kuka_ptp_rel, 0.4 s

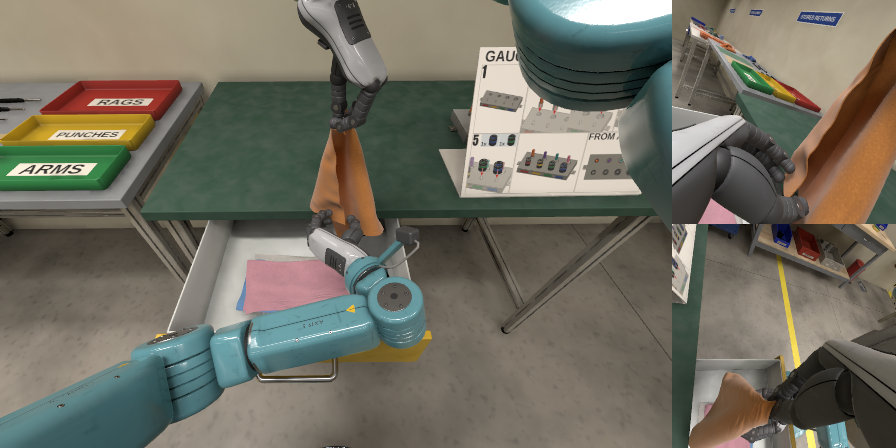R joints 130 -17 -128 33 141 -113 173, 535 -7 1109, 20 22 -96, -65 -70 -29, 0, tips 14 45 124, 22 52 126, 4 45 122. L joints 47 -4 -75 93 -44 -113 159, 525 -6 917, 93 -16 -32, -16 -99 0, 28, tips 15 -25 125, 21 -68 125, 4 -68 125. Torso joints 259. Base. Head 0 49. Camera 166 0 1311, 66 0 -75, 0 -100 0

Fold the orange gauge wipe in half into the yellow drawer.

R: PTP_REL {A1 -0.05, A2 0.02, A3 -0.01, A4 0.09, A5 0.00, A6 0.09, A7 0.03}
L: PTP_REL {A1 1.87, A2 0.38, A3 -0.63, A4 -1.39, A5 2.52, A6 0.41, A7 1.59}
L: GRIP(27.9)
